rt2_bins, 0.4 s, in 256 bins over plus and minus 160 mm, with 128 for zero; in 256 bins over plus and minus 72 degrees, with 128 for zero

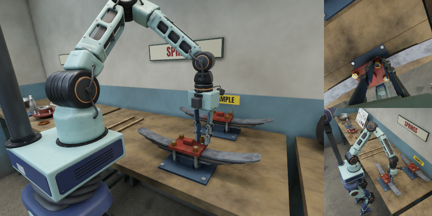R 341 -270 124, 0 0 -100, -24 -97 0, 30. Base. Camera -233 -484 431, 79 54 -29, 55 -83 -6

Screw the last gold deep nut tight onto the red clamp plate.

0 128 128 128 128 127 213 199 128 128 128
